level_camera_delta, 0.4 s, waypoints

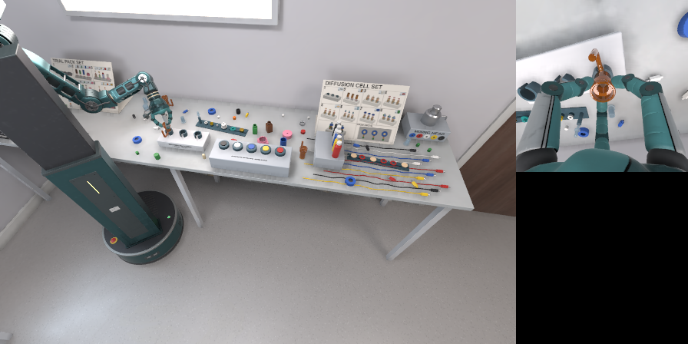R -525 872 1026, 1 100 -2, -57 2 82, 31, tips 0 -22 152, 21 12 152, -22 12 152. Base. Camera 986, -3 79 62, 100 3 0

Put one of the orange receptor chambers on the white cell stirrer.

R500500500500500500516t500489500i508504500m492504500 B500500500
